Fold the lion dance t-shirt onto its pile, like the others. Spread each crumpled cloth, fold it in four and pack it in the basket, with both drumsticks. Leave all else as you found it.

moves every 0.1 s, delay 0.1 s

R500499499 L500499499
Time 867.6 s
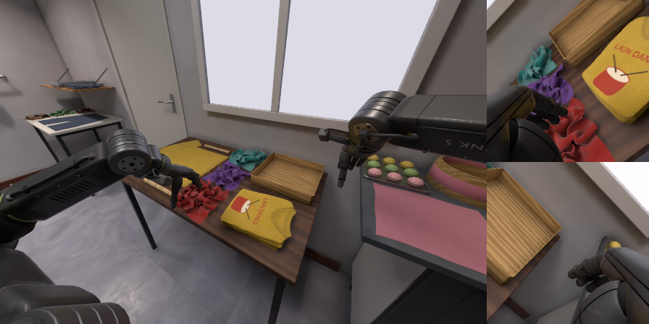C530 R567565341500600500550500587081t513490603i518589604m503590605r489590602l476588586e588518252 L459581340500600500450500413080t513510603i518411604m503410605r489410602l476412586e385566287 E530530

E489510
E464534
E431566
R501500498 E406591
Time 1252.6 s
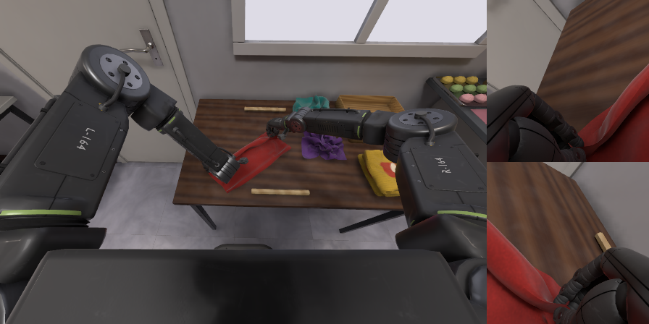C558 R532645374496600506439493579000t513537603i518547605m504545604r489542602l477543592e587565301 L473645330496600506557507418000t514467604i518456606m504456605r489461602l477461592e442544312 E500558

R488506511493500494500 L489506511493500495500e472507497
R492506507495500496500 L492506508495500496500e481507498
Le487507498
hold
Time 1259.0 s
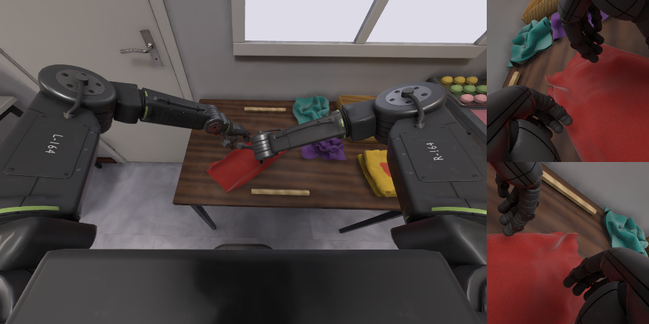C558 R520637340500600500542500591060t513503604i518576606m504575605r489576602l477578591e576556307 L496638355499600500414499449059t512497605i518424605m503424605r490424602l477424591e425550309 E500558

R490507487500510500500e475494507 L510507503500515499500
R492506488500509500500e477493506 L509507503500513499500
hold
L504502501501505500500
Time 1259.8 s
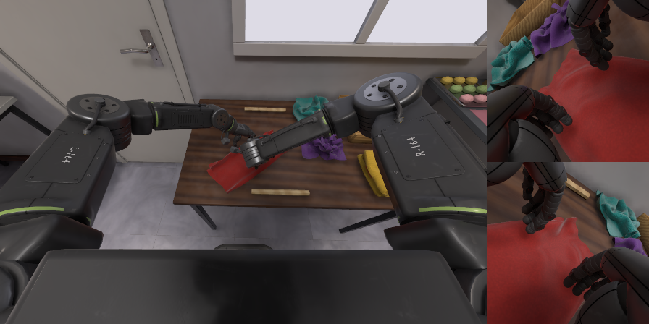C558 R517640336500600500553500585060t513503604i518576606m504575605r489576602l477578591e567554310 L500641357500600500406500466059t512497605i518424605m503424605r490424602l477424591e427563309 E500558

hold
hold
L500499498
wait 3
R500503499e495499501 L501502498
R501506499501501500500e494500501 L502505499
R502510500e493500501 L503509499
R503512500e492501502 L504511499
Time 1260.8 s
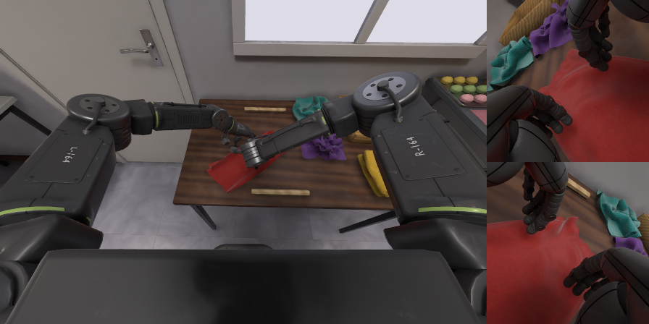C558 R517641336500600500553500585060t513503604i518576606m504575605r489576602l477578591e566553310 L500641357500600500406500466059t512497605i518424605m503424605r490424602l477424591e427563309 E500558

R503514500e493504501 L504513499500500499500
R503515500e493506501 L504514499
R503513500e497508500 L503512499
R502512500 L502511499500500500500
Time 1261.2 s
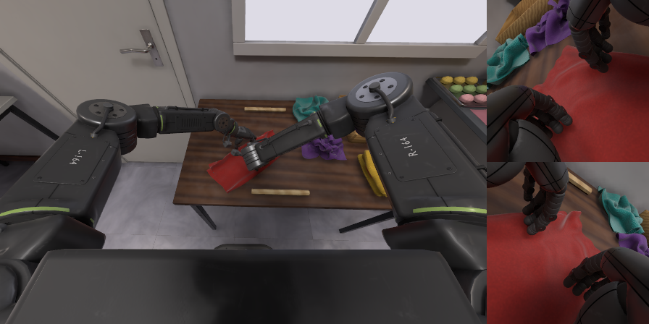C558 R518645336500600500553500585060t513503604i518576606m504575605r489576602l477578591e564554310 L502645357500600500406500466059t512497605i518424605m503424605r490424602l477424591e429566308 E500558

L502508498
R501504499
hold
hold
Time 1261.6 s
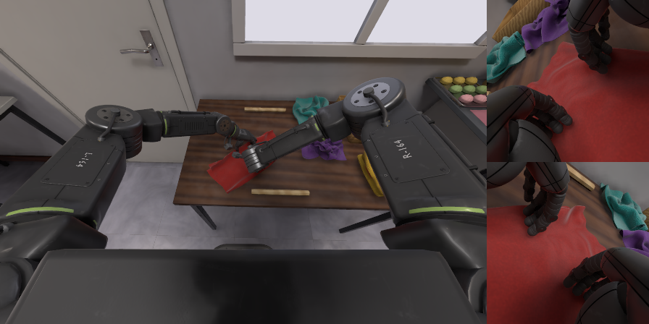C558 R519648336500600500553500584060t513503604i518576606m504575605r489576602l477578591e563556310 L502648357500600500406500466059t512497605i518424605m503424605r490424602l477424591e430569308 E500558

hold
R500500499 L500500499
R500501499 L500501499
R500502499 L500503499
R500502499 L500504499
R500503499 L500504499
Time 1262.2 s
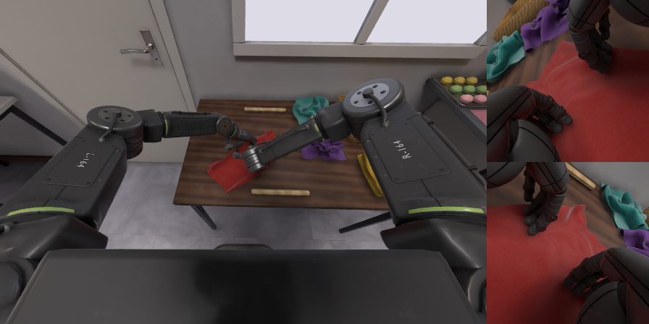C558 R519649336500600500553500585060t513503604i518576606m504575605r489576602l477578591e563557310 L502649357500600500406500466059t512497605i518424605m503424605r490424602l477424591e430569308 E500558

R500503499 L500505498
R500503500
R500504500 L500504499
R500503500 L499503499t501500500
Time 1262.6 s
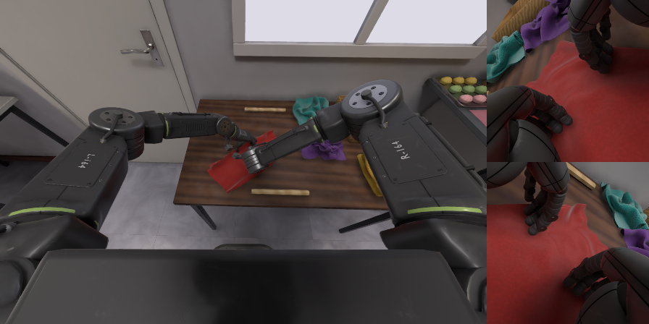C558 R519650337500600501553499585060t513503604i518576606m504576605r489576602l477578591e563558311 L503649357501600500406501466060t512497604i518424605m503424605r490424602l477424591e431570308 E500558

hold
hold
Rm499501501
Rt500501500
Ri500500499 Lm500500501
Rm500501501
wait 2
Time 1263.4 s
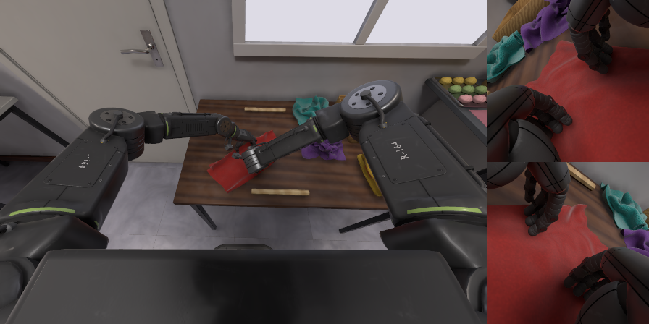C558 R518650337501600501553499585060t512503604i518575605m503575605r489576602l477578591e563558311 L502649358501600501406501466060t512497604i518424605m503424605r490424602l477424591e431570309 E500558

Rt501506501i500494501m500496501r500495500l500493501 Lt501495500i500504500m500505501r500505500l500505500
Rt501511500i500488500m500490500r500490500l500488501 Lt500489500i500510500m500510500r500510500l500510500
R501502499t500513500i500486500m500488500r500488500l500487500 Lt500487500i500512500m500512500r500512500l500511500
Rt500511500i500488500m500488500r500488500l500489500 Lt500488500i500512500m500512500r500512500
Rt500511500i500489500m500488500r500488500l500490500 L500503499t500489500i500512500m500512500r500512500l499507499
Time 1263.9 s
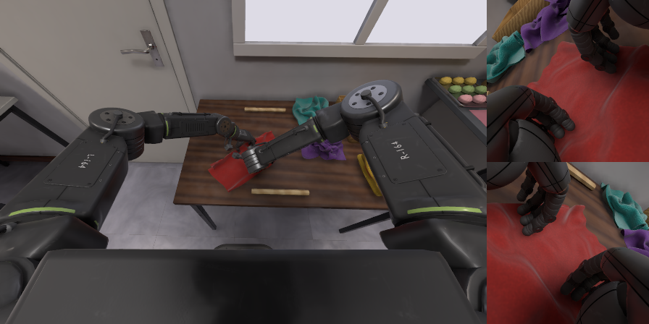C558 R518649337500600501553499585046t512508605i518565605m503568605r489567602l477566592e563558311 L502649357501600500406501466047t512491604i518432606m503431605r490433602l477435593e431570309 E500558

Rt500511500i500496500m500488500r500493500l500495500 Lt501489500i499511500m500512500r500507500l500504500
Rt500511500i500495500m500495500r500495500l500496500 Lt501490500i499507500m500505500r500505500l500505500
Rt501505500i500497500m500495500r500497500 L499503499t501496500i500506499m500505500r500503500l500504500
Rt501505500m500498500 Lt500495500
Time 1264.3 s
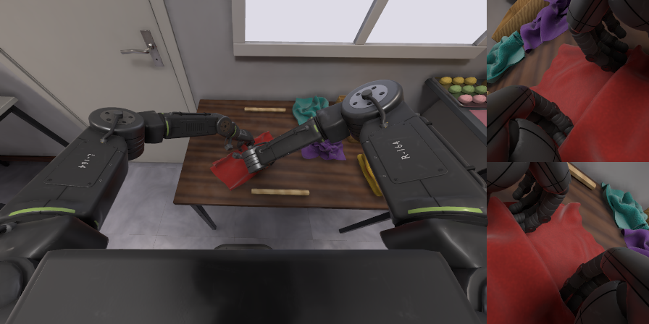C558 R518649337500600500553500585024t512519605i518556605m503556605r489556602l477557592e563557311 L503649357501600500406501466024t512480605i518443606m503443605r490444602l477442592e431570309 E500558

Rt501505499r500495500l500496500 L499502499t500496499i500504499m500501500r500504500l500504500
Rt502517496i499492498m500496499r500495500l500495500 Lt501485496i499508498m500503499r500505500l500506500
Rt503526491i499487496m500493498r500495500l500495500 L500503500t503475492i499513496m500506498r500505500
R500502499t502520493i499489497 Lt503478492i499512496
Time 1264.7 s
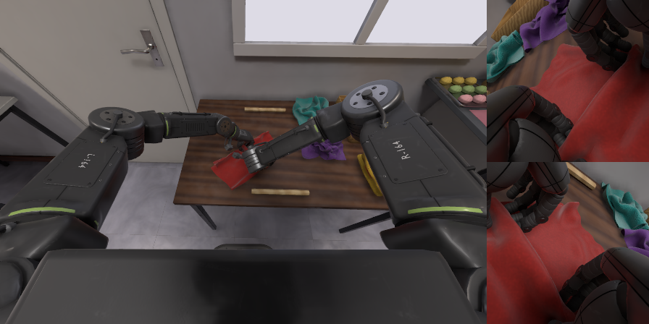C558 R519649337500600500553500585017t513524604i518553605m503554605r489551602l477553592e564557311 L502649357500600500406500466017t512476604i518448605m503445605r490448602l477446592e431570309 E500558

Rt501510497i500493498r500497500l500497500 Lt501488496i500508498r500503500l500502500
Rt500501500i500496499m500499500r500497500 Lt500495498i500506499l500503500
R500502499t499498501i500498500r500497500l500498500 Lt500499500i500504499m500500501r500503500
R501503499t499497501r500497500l500498500 L499503499t500501501i500503500m500500501r500503500l500503500
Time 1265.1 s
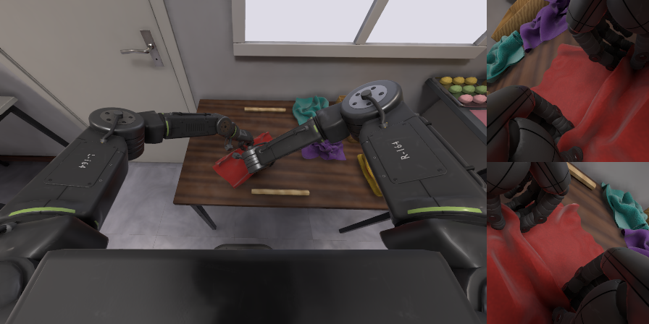C558 R518650337500600501553499585002t514535601i517549604m503549604r489548603l477549592e563558310 L503649357501600500406501466001t514465602i518452604m503451603r490452602l477451592e431570308 E500558

Rt499496501i500499500 Lt500502501
Rt499497502m500500501 Lt499503501i500502500l500502500
Rt499497502i500501501 Lr500501500
Rt499497501m500501501 Lt500503501i500501500m500499501
R500503498i500500501m500500501r500498500l500499500 Lt500503501
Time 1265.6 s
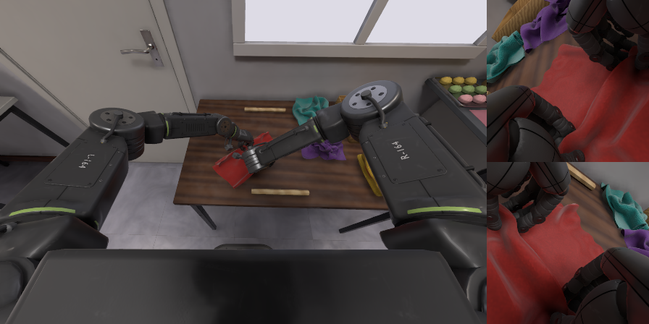C558 R519650337500600501553499585005t513531603i517548605m503549605r489546603l477547592e563558311 L503649357501600500406501466004t513469603i518453605m503451604r490455602l477454592e431570308 E500558

Rl500498500 Lt500503501i499500500
Lr500501500
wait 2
R500502499 L499502500
R500501499t500504499i500498499m500499499 L499501500t500498500i500502500m500500501
Rt501510497i500495498m500497499 Lt501492498i500505499m500502500
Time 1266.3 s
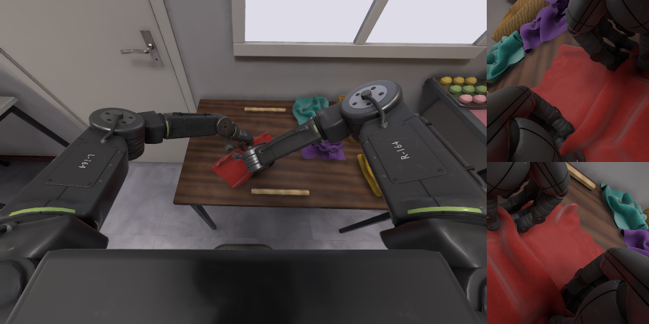C558 R518649337500600501553499585007t513529604i517548605m503549605r489544603l477545592e563558311 L503649357501600500406501466005t513470603i517453605m503451604r490456602l477454592e431570309 E500558

Rt502516495i500492497m500496498 Lt502486495i500509497m500503499l500501500
L498501499t502486495i500509497m500504499r500501500l500502500
Rt501513495i499492497 Li499509497
Rt500512495m501496499r500498499l500499500 Lt501487495r500502500
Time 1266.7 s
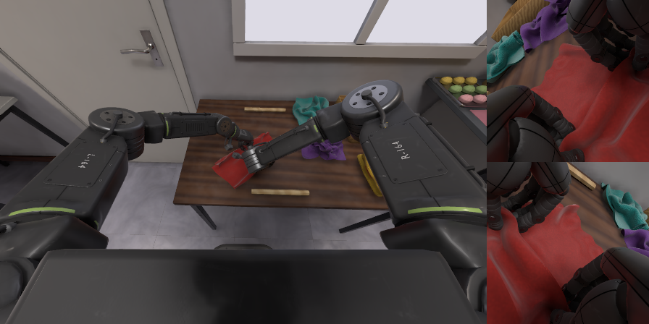C558 R518649337500600501553499585001t515534603i518547605m503547604r489544603l477545592e563558310 L503649357501600500406501466001t513467603i518454605m503453604r490457602l477455592e430570308 E500558

L499501499500500500500i499510496m500504498l500501500
Lt501486494i500511496l500501500
Ri500491497
hold
Rt499512495 Lr500501500
Rm500496498
Ll500501500
hold
R500497498 L499498499r500501499
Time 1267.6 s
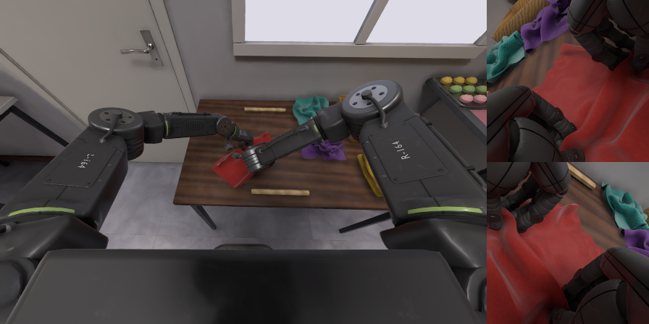C558 R518649337500600500553499585000t515534603i518547605m504547604r489544603l477544592e563558310 L503649357501600500406501466001t513467603i519454605m503453604r490458603l476457592e430570308 E500558

R500491498 L499491499
R500483499 L499483499
R500475499 L500475499
R501470499 L500470499
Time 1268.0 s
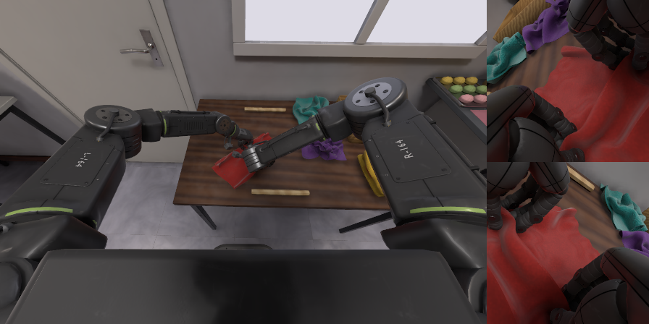C558 R518647336500600500553500585000t515534603i518547605m504546604r489543602l477544592e564556310 L502647357501600500406501466001t513467603i519454606m503453604r490459602l477458592e430569308 E500558

R501466498 L501466499500500501500
R500463499e493457500 L500463499e494474503
R500460499l500499500e488448498 L500460499e495472502
R500457500500499499500e490446496 L499456499500499500500
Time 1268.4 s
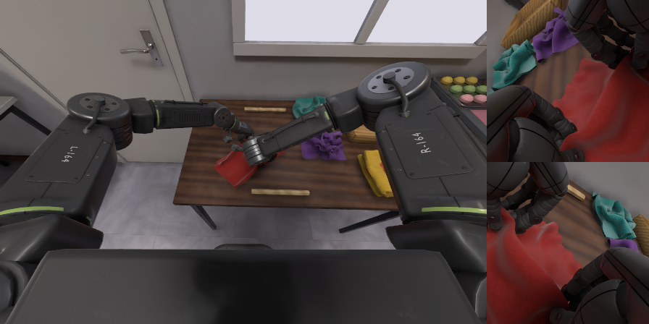C558 R518637336500600501553500585000t515534603i518547605m504546604r489543602l477544592e566549310 L502637357500600500406500466001t513467603i519454606m503453604r490459602l477458592e427562309 E500558

R500453500500498499500e497450492 L498452499501497499500
R501450501500496499500e499451489 L497450498501495499500
R501448502501494499500e501451486 L496448498501494499500
R501448503501492498500e505456485 L495448498501492499500
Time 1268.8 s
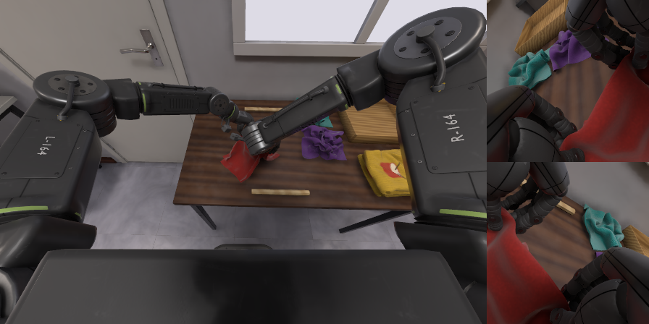C558 R518622337500600501551499586000t515534603i518547605m504546604r489543602l477543592e564533308 L502623357501600501407501463001t513467603i519454606m503453604r490459602l477458592e425552309 E500558

R500450504501491498500e509462484 L494449499501491498500
R500453506502489498500e512469484 L493452499502489498500
R500458507502488498500e512474485 L492457499502488498500
R499462509503486497500 L491461500502486498500
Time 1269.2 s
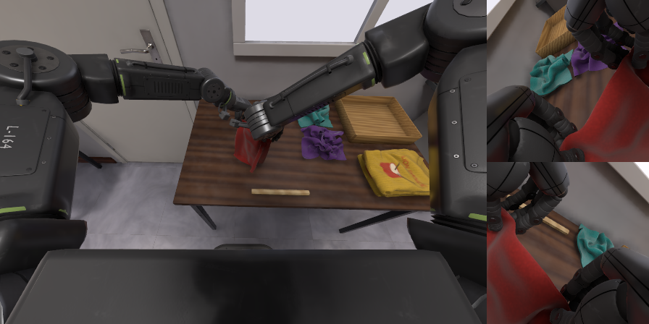C558 R519609338502600502544497590000t515534603i518547605m504546604r489543602l477543592e566520303 L501610357502600502410503456001t513467603i519454606m503453604r490459602l477458592e421540307 E500558

R499465511503484497500 L490464500503484497500
R498467513504483497500e518491490 L489467501503483497500
R499469516504481497500e519493490 L488469501504481497500e492475488
R499472517504480498500e519494490 L489471502504480498500e492481489
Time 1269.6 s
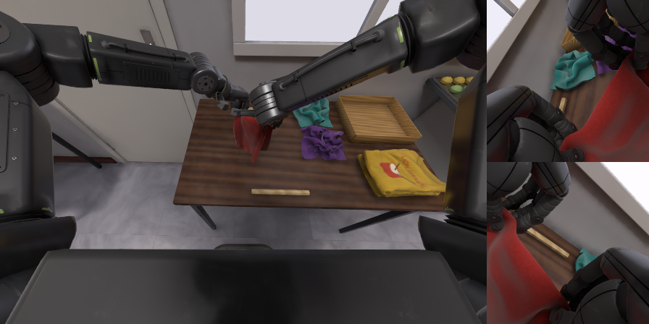C558 R518597343505600506527493596000t515534603i518547605m504546604r489543602l477543592e570514299 L497597357504600506420507441001t513467603i519454606m503453604r490459602l477458592e418529304 E500558

R499474519504480498500e519498492 L489474503505480498500
R498478519504480498500e521505495 L491477503504480498500
R499480519504481499500e522509497 L492480504504481498500
R499483519504482499500 L493483504503482499500
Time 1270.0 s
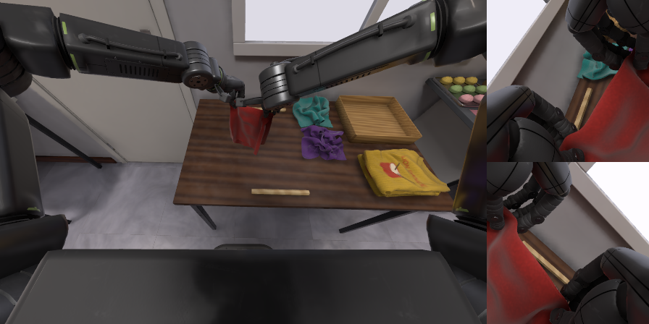C558 R518589349505599511506489599000t515534603i518547605m504546604r489543602l477543592e576512296 L494590359505599511434511426001t513467603i519454606m503453604r490459602l477458592e416523300 E500558

R500485519504483500500 L495485504503483499500
R500488518503484500500 L496487504503484500500
R500489518502485500500 L496488504502485500500
R499491517502486500500 L496490505502486500500
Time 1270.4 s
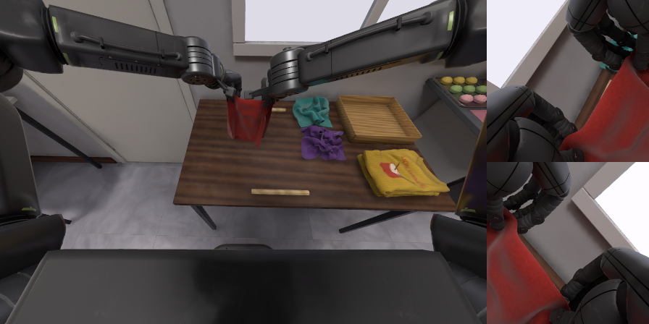C558 R517585355504599515489486598000t515534603i518547605m504546604r489543602l477543592e581515295 L492586360503599515448514416001t513467603i519454605m503453604r490459602l477458592e416521299 E500558

R499492517502487500500 L497491505502487500500
R499494515502489500500 L498493505502488500500
R500495514502490500500 L499494505501490500500
R500496511501492500500 L499496503501492500500
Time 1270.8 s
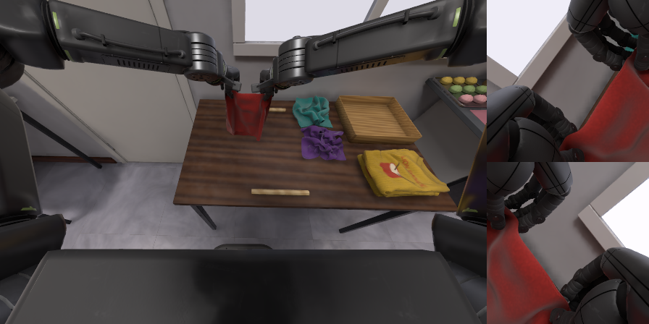C558 R517583360502599517475484596000t515534603i518547605m504546604r489543602l477543592e583516295 L491583362501599517460516410001t513467603i519454605m503453604r490459602l477458592e417520299 E500558

hold
L499499500
hold
hold
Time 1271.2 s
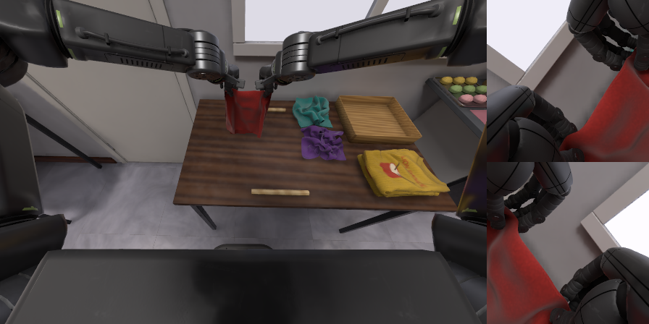C558 R517582362501598517470484594000t515534603i518547605m504546604r489543602l477543592e584516295 L491582363500598517465516408001t513467603i519454605m503453604r490459602l477458592e419519300 E500558

hold
hold
hold
hold
